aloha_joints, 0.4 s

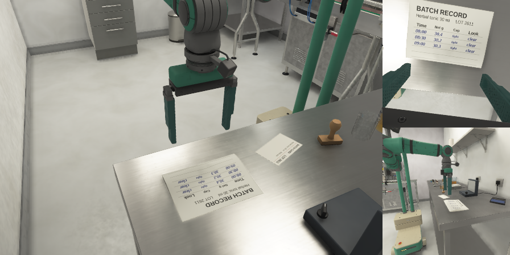R joints 1 103 -97 87 103 -84 2, 557 415 1028, 0 0 -100, 99 -12 0, 128. Camera 843 878 1445, -39 -70 -60, -87 49 0
[0.010, 1.795, -1.689, 1.523, 1.801, -1.468, 0.037, 1.00]

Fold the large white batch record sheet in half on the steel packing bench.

done
